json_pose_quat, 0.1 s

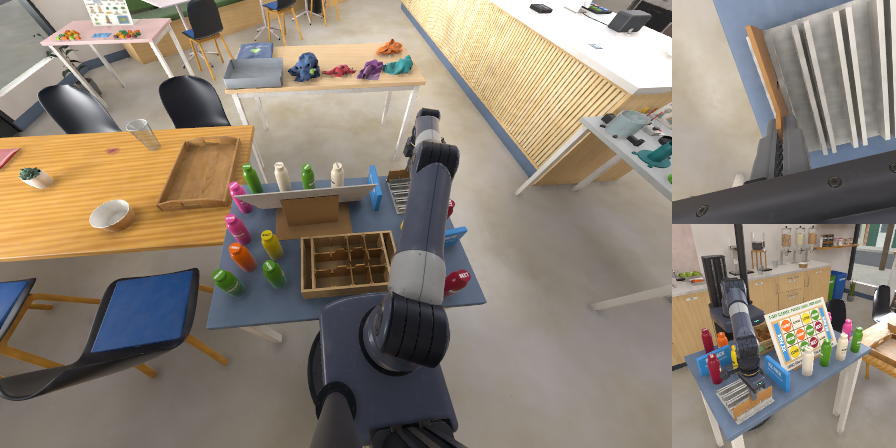R 696 -247 920, -1 0 -100, -100 -2 1, 3. Base. Head -6 57. Camera 12 145 1602, 54 -6 -84, -11 -99 0
{"arm": {"position": [0.696, -0.247, 0.920], "rotation": [0.000, 0.715, -0.699, -0.003], "gripper": 0.003}, "base": [0.000, 0.000, 0.000], "head": [-0.108, 0.999]}

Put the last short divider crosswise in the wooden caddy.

{"arm": {"position": [0.696, -0.247, 0.955], "rotation": [-0.001, 0.716, -0.699, -0.002], "gripper": 0.000}, "head": [-0.109, 0.998]}
